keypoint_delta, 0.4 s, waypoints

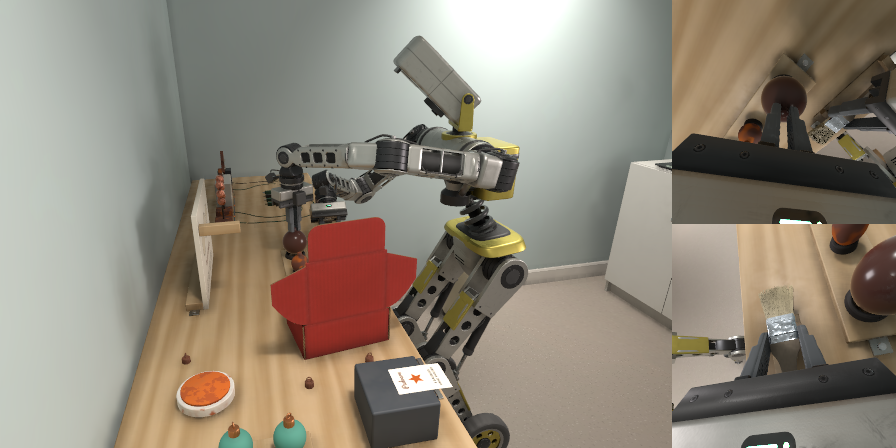R -16 551 1275, 15 71 -69, -98 0 -21, 37. L -126 480 1215, 0 100 0, 79 0 62, 11. Base. Camera 585, 0 36 93, 100 1 0

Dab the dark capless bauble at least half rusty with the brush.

R486377580457523512475524535 L509384532449483566468487574 B500500500
